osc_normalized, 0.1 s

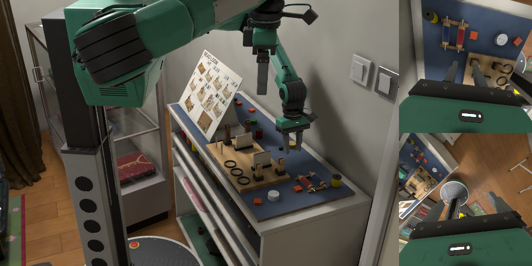R 468 -306 558, 0 0 -100, 0 -100 0, 110. L 590 99 136, 7 -12 -99, -87 -49 0, 38. Base. Camera 460 -1191 911, -13 86 -49, 99 14 -2

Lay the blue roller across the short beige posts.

[0.000, 0.000, 0.000, 0.000, 0.000, 0.000, -1.00, 0.131, -0.027, -0.058, 0.040, 0.026, 0.005, 0.31, 0.000, 0.000, 0.000]
